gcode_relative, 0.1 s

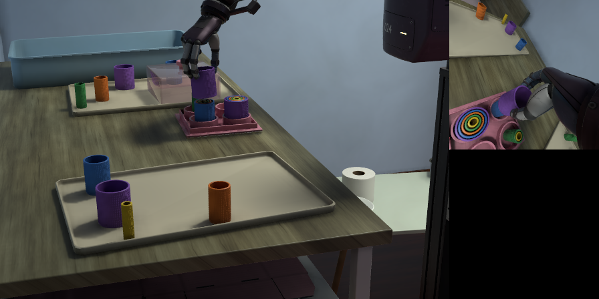R 448 -225 137, 0 0 -100, 84 54 1, 47, tips 13 9 105, 20 67 105, 5 69 105, -8 36 47, -19 35 43. Base. Camera 745 1162 475, -22 -91 -34, -97 24 -2

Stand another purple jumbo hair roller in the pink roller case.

G91 G1 X0.1 Y0.3 Z-2.4 A-0.8 B-0.8 C0.0 S31.5
